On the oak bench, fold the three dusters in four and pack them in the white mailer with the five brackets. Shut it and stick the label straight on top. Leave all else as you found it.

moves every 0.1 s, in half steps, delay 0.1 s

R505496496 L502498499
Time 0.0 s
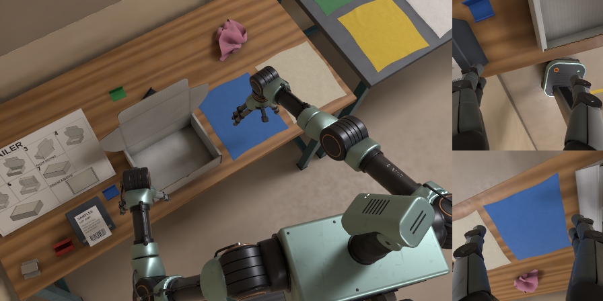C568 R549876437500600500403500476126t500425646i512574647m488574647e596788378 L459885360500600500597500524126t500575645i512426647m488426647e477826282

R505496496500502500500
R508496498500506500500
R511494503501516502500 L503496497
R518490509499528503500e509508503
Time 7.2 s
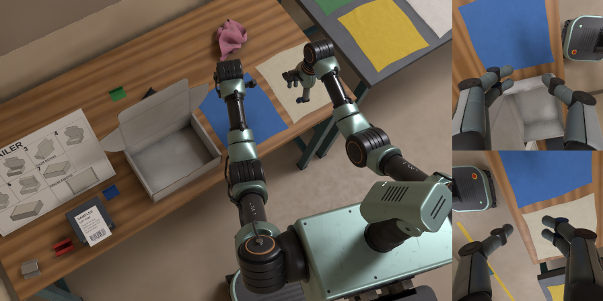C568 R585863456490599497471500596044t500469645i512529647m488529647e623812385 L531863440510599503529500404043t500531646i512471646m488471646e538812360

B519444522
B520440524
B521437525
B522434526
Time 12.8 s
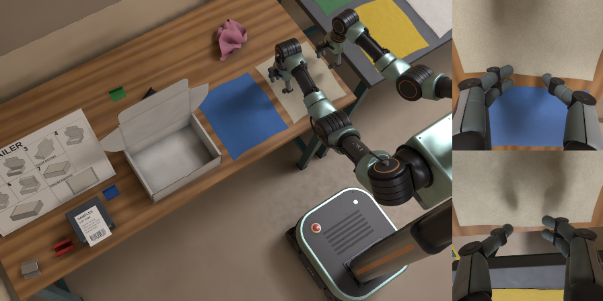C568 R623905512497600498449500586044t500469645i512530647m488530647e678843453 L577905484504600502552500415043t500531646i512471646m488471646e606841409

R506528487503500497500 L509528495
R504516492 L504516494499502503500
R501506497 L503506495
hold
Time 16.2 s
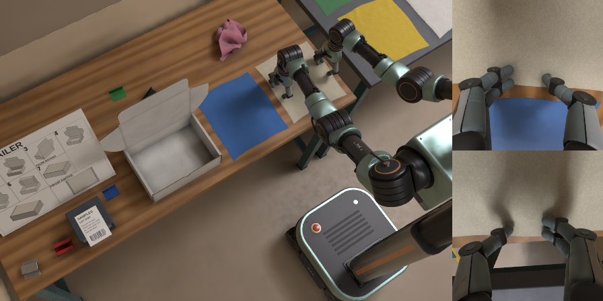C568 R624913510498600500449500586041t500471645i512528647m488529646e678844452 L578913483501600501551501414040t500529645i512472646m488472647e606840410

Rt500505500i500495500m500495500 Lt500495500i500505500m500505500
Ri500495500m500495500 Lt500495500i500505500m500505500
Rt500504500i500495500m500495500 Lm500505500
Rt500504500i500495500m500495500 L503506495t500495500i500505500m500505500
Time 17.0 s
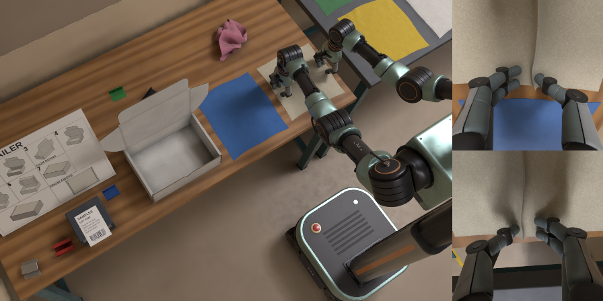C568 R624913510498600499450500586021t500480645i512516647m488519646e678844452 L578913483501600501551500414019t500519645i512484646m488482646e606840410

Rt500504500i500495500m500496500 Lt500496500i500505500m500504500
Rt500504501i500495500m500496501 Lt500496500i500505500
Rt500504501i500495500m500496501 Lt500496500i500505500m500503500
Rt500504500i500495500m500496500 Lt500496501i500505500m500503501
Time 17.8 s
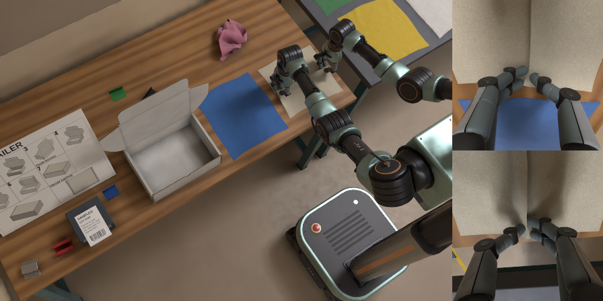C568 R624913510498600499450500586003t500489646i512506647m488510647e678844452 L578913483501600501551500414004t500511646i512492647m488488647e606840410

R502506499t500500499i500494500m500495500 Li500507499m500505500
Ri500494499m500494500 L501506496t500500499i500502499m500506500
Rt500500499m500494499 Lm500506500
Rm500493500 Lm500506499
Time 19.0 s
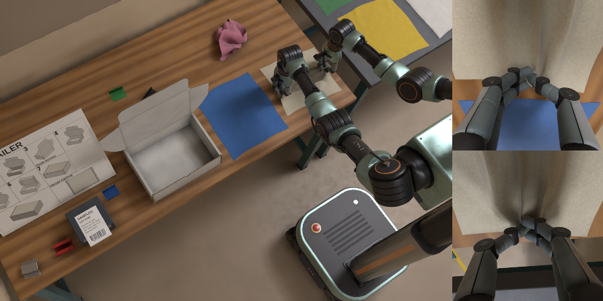C568 R624913510498600499450500586000t500489644i512500646m488502645e678844452 L578913483502600501551500414000t500508644i512499645m488498645e606840410

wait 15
R504502499 L501502496500500500500
R502496499 L501496496
R502484499498498501500 L499486496
R501472502 L499472498502500499500
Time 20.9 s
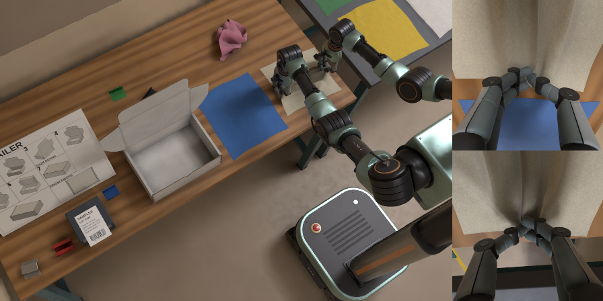C568 R624912510498600499449500586000t500489644i512500646m488502645e678844452 L578912483502600501551500414000t500508644i512499645m488498645e606841409

R501462502499500503500 L499460498503500497500
R501456502 L499456498
R499454503499500503500 L497456499501500497500
R497454505497500505500 L497456503503500495500
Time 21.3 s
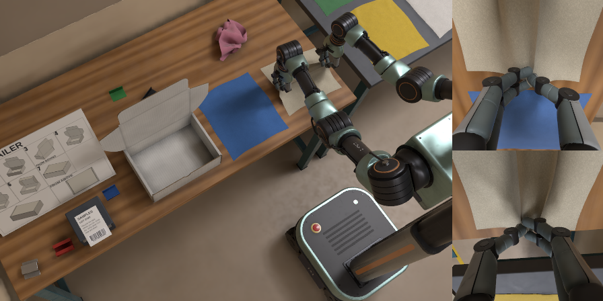C568 R623905511497600498449500586000t500489644i512500646m488502645e678844452 L578905484504600502551500414000t500508644i512499645m488498645e607842409

R498456507497500505500 L495456504
R498458507497500503500 L495456504503500497500
R496456508497500503500 L497456505503500495500
R497454509497500505500 L496456506503500495500
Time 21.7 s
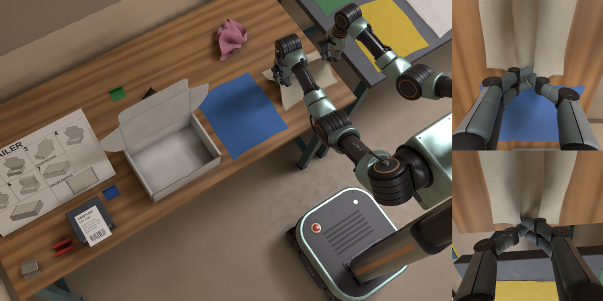C568 R622895513493600496449500586000t500489644i512500646m488502645e678842454 L577895485507600505551500414000t500508644i512499645m488498645e605840409

R497458509497500505500 L494458506503500495500
R495458510497500505500 L494458506503500495500
R495458510497500505500 L492458509
R493458511497500505500 L492458509503500497500
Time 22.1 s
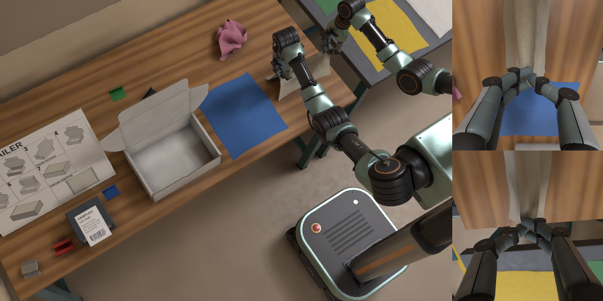C568 R621887515490599494449500586000t500489644i512500646m488502645e677839457 L575887487510599506551500414000t500508644i512499645m488498645e602837411

R495460510497500503500 L492462509503500495500
R495466510497500503500 L494466506
R498478507 L497476505501500497500
R499484504 L499484503
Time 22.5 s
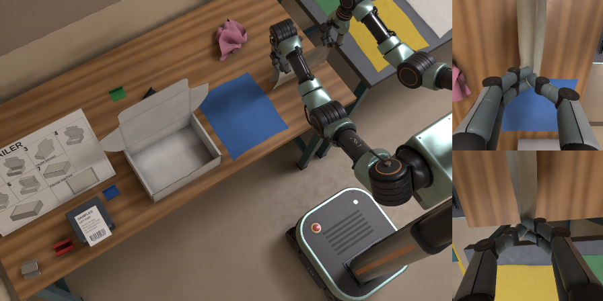C568 R619881517488599492449501586000t500489644i512500646m488502645e677835460 L574881489513599507551500414000t500508644i512499645m488498645e600833413

hold
R501496497
hold
L501498497
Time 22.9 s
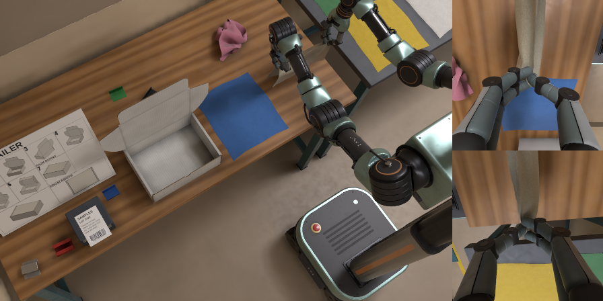C568 R619879518487599492449501586000t500489644i512500646m488502645e676834461 L573879490513599508551500414000t500508644i512499645m488498645e600832413

hold
hold
L503496495
hold
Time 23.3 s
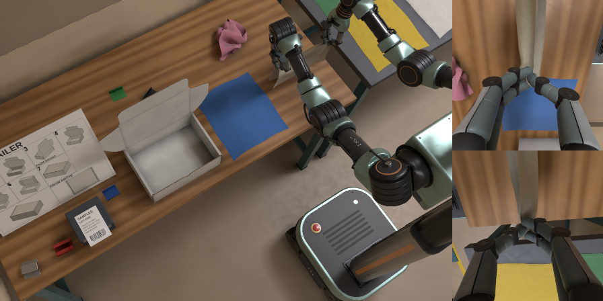C568 R619879518487599492449501586000t500489644i512500646m488502645e676834461 L573879490513599508551500414000t500508644i512499645m488498645e599832413

hold
hold
hold
hold
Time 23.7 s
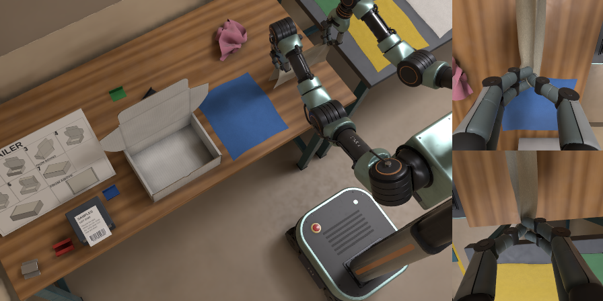C568 R619879518487599492449501586000t500489644i512500646m488502645e676834461 L574879490513599508551500414000t500508644i512499645m488498645e600833413

hold
hold
hold
hold
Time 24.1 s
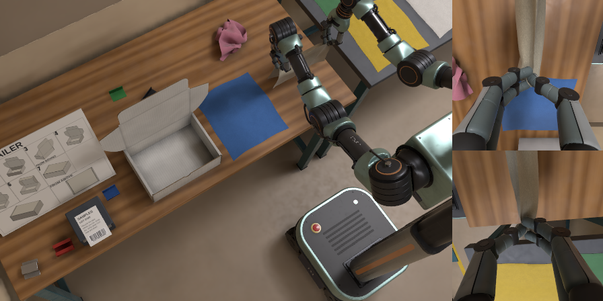C568 R619879518487599492449501586000t500489644i512500646m488502645e676834461 L574879490513599508551500414000t500508644i512499645m488498645e600833413

hold
hold
hold
hold
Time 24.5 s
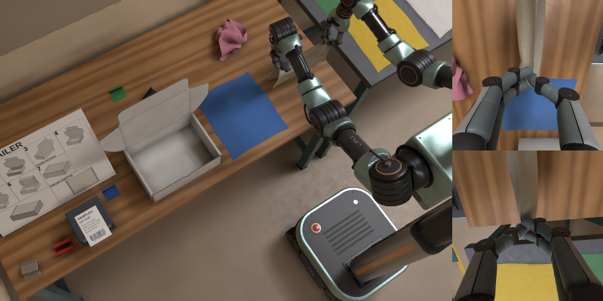C568 R619879518487599492449501586000t500489644i512500646m488502645e676834461 L574879490513599508551500414000t500508644i512499645m488498645e600832413

hold
hold
hold
hold
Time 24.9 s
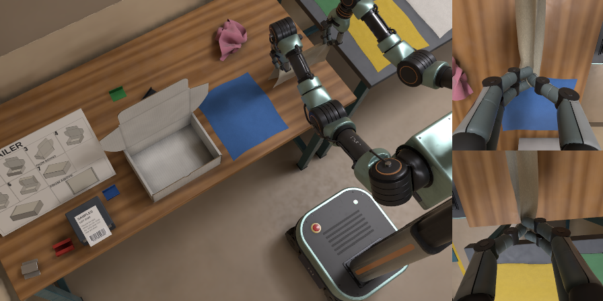C568 R619879518487599492449501586000t500489644i512500646m488502645e676834461 L574879490513599508551500414000t500508644i512499645m488498645e600833413

hold
hold
R503498495501500502500 L503498495
R504502492 L504502492
R508508487500498500500 L508508487500498500500
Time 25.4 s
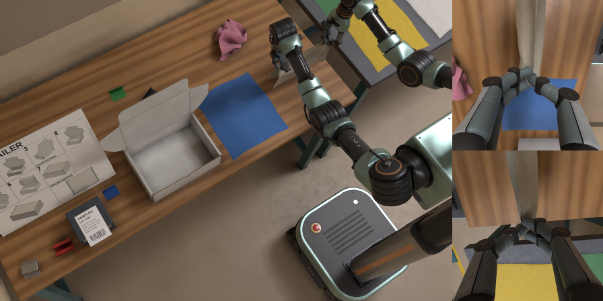C568 R619880518487599492449500586000t500489644i512500646m488502645e677834461 L574879489513599508551500414000t500508644i512499645m488498645e600833413

R511510484500496500500 L511510482500496500500
R512514479501496502500 L513514477500496500500
R513516477501496502500 L513516475502496499500
R515514476499498503500 L515516474501498497500
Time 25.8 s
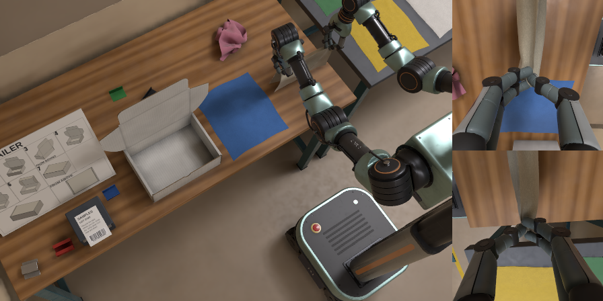C568 R621883514486599492447500585000t500489644i512500646m488502645e678839458 L576882486513599508553500415000t500508644i512499645m488498645e602837410

R517514474497498503500 L515516474501498497500
R518514473497500505500 L517514474503500495500
R519514475497500505500 L517514474503500495500
R517512475497500505500 L517512474503500495500
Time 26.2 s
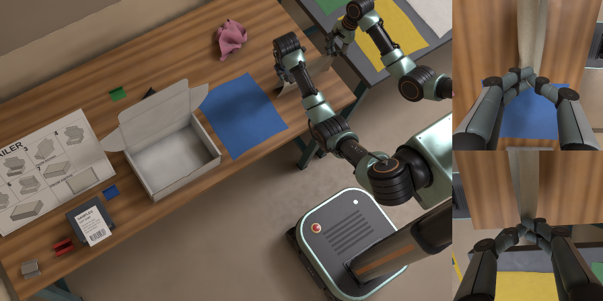C568 R625886509483598490446499584000t500489644i512500646m488502645e682846452 L579886480516598510554500416000t500508644i512501644m488498645e606845405

R517512475497500503500 L517512474503500495500
R517514475495500504500 L515514474503500495500
R517514475496500506500 L515514474503500497500
R518516477497500505500 L515516474503500497500
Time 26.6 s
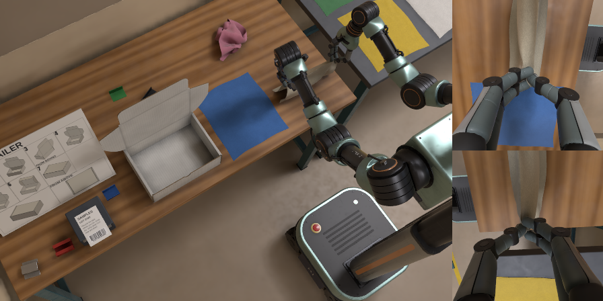C568 R627889504481597488446500584000t500489644i512500646m488502645e684850449 L582889476519597512554500416000t500508644i512501644m488498645e607849401

R516518478497500505500 L515516476503500495500
R516518478 L515518476503500495500
R514516479497500503500 L513518477503500495500
R508510485 L508510485
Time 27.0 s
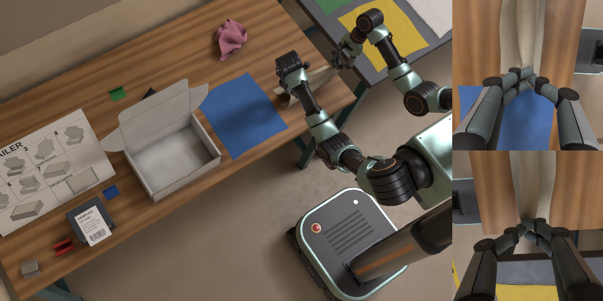C568 R630893500478596486446500584000t500489644i512500646m488502645e688855445 L585893471522596514554500416000t500508644i512501644m488498645e610854396

hold
hold
R502498499
L501500497
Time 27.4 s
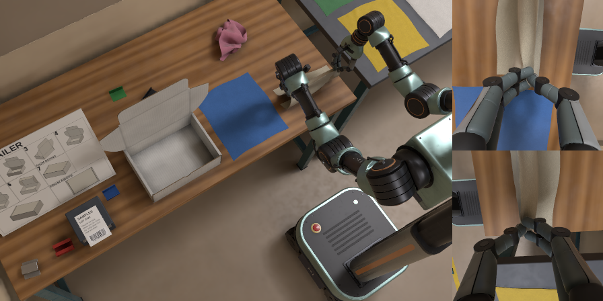C568 R631894499477596485446500584000t500489644i512500646m488502645e689856444 L585894470523596514554500416000t500508644i512501644m488498645e611856394

R503500497 L501502497
R503506495501500502500 L503506495502500499500
R504514494 L504514494
R506520494499500503500 L504520492502502499500
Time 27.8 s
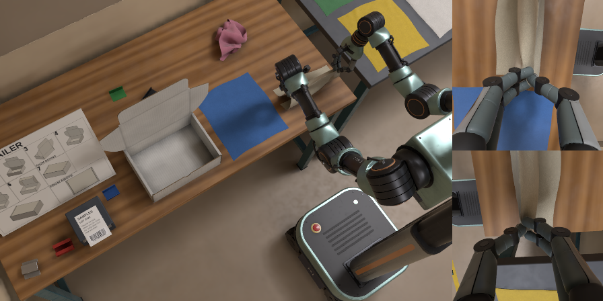C568 R631896498476596485446500584000t500489644i512500646m488502645e690857443 L586896469523596515554500416000t500508644i512501644m488498645e611856393

R508526491 L505526490503502497500
R508528487497500503500 L508528487
R510528484497500505500 L510530484503500497500
R512528486 L510526484503500497500
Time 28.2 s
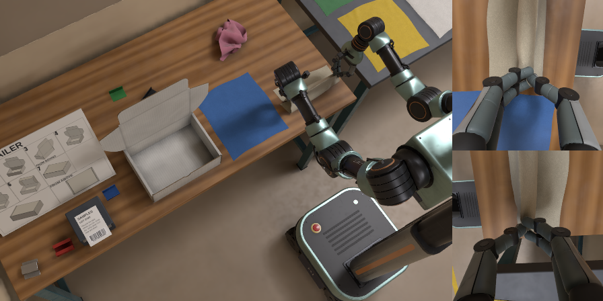C568 R632901496475595484446500584000t500489644i512500646m488502645e692858441 L587901468525595516553500415000t500508644i512501644m488498645e611858391

R513528483499500504500 L510528480503500497500
R513526481497500505500 L512526479503500497500
R516524478496500506500 L515526476503500495500
R515520476 L515522476503500495500
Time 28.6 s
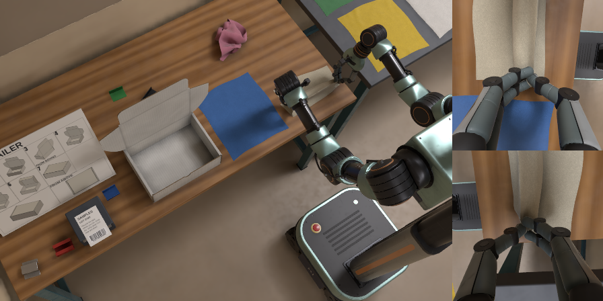C568 R635907493472594482446500584000t500489644i512500646m488502645e695861438 L589907464528594518553501416000t500508644i512501644m488498645e613861386

R517512475497500505500 L515514474504500494500
R518506473 L516506472
R518502473499500503500 L518502471503500497500
R520502470499500503500 L520502470
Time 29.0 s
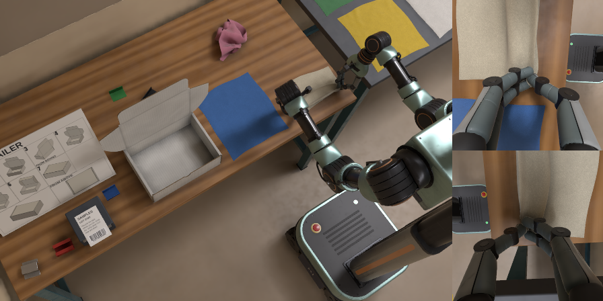C568 R638910488469593481446500584000t500489644i512500646m488502645e700864434 L592910459531593520554501416000t500507644i512500644m488498645e615864380

R518500473497500503500 L518502471501500497500
R517500475 L517500475
R511500482499500503500 L513498481501500497500
R508500487 L508498487
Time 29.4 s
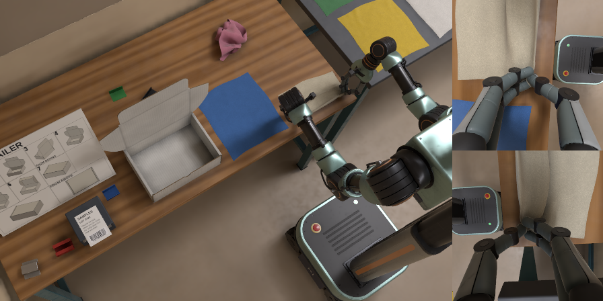C568 R641910482467592479446500584000t500489644i512500646m488502645e703866429 L596910454532592521554501416000t500507644i512500644m488498645e619866374

hold
hold
hold
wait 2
Rt500524486i500481489m500484491 Lt500478486i500515491m500517490
